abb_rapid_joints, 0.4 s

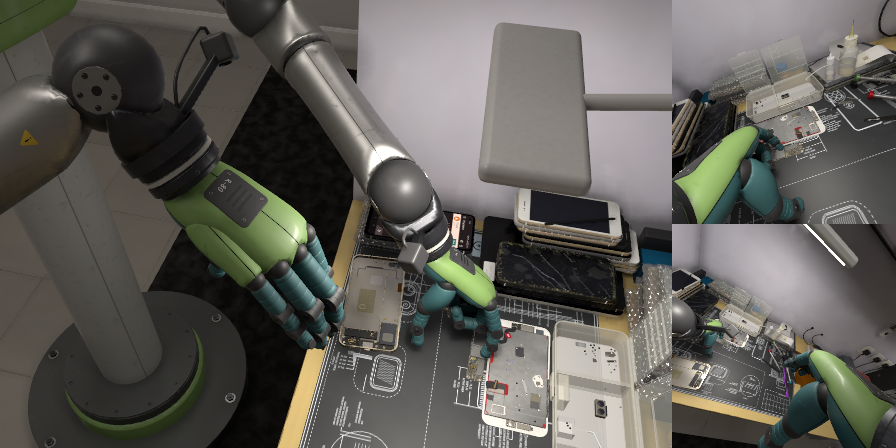R joints 52 33 -41 101 36 -90 37, 614 -177 272, 0 0 -100, 100 7 0, 96, tips 15 -12 123, 21 106 124, 4 106 125, -13 107 122, -28 104 102. L joints 57 -3 -59 30 25 -44 70, 739 16 20, 4 -33 -94, -92 -39 10, 49, tips 15 -4 124, 16 -92 124, 6 -44 74, -10 -40 66, -21 -39 60. Camera 828 -435 710, -34 59 -73, 86 50 0
T_ROB_R: MoveAbsJ [52.3,32.6,-40.6,101.2,36.3,-89.9,37.0], vmax, fine, tool0;
T_ROB_R: g_MoveTo 96.0;
T_ROB_R: Set_thumb [14.9,-12.0,123.1];
T_ROB_R: Set_index [21.1,105.6,124.3];
T_ROB_R: Set_middle [3.9,106.3,125.3];
T_ROB_R: Set_ring [-12.6,106.7,121.6];
T_ROB_R: Set_little [-28.1,104.3,102.2];
T_ROB_L: MoveAbsJ [56.5,-2.7,-59.1,29.7,25.2,-44.5,69.9], vmax, fine, tool0;
T_ROB_L: g_MoveTo 49.2;
T_ROB_L: Set_thumb [14.6,-3.8,123.7];
T_ROB_L: Set_index [15.7,-92.4,124.3];
T_ROB_L: Set_middle [6.0,-43.7,74.3];
T_ROB_L: Set_ring [-9.7,-40.4,66.3];
T_ROB_L: Set_little [-20.9,-39.4,59.9];

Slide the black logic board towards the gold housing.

T_ROB_L: MoveAbsJ [56.2,-1.3,-59.9,34.1,27.4,-50.6,63.6], vmax, fine, tool0;
T_ROB_L: g_MoveTo 48.0;
T_ROB_L: Set_thumb [14.3,-3.8,123.3];
T_ROB_L: Set_index [13.7,-89.4,123.3];
T_ROB_L: Set_middle [6.0,-43.7,73.6];
T_ROB_L: Set_ring [-9.7,-40.7,66.3];
T_ROB_L: Set_little [-20.6,-39.4,60.1];
